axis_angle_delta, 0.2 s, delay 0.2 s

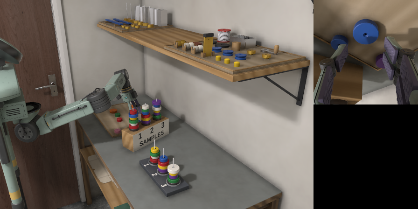R 816 95 76, 22 -25 -94, 74 67 0, 58. Base. Camera 206 -1404 822, 41 82 -39, 89 -45 -2

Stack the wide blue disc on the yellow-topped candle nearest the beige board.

position: 0.0 0.0 -3.2
base: 0.0 0.0 0.0
